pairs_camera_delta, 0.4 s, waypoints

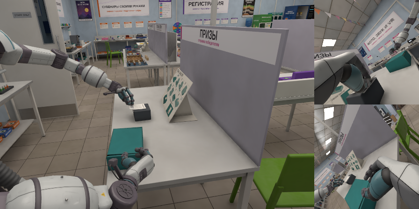R -98 195 773, -44 -16 89, 90 -11 42, 28, tips 22 34 153, 30 83 155, 6 83 154. L -189 -8 1357, 50 81 -30, -39 52 76, 0, tips 21 -48 152, 29 -64 154, 6 -65 154. Base. Camera 1400, -3 -92 -39

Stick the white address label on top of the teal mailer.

R: position x=-1 y=-1 z=+0 grip=+1 thumb thumb_x=+0 thumb_y=+0 thumb_z=+0 index index_x=+0 index_y=+0 index_z=+0 middle middle_x=+0 middle_y=+0 middle_z=+0 | L: position x=-7 y=-88 z=-32 rotation rx=-0.1 ry=+0.0 rz=+0.0 thumb thumb_x=+1 thumb_y=-9 thumb_z=-3 index index_x=+0 index_y=+7 index_z=-3 middle middle_x=+0 middle_y=+5 middle_z=-2 | base forward=+0 left=+0 turn_left=+0.0
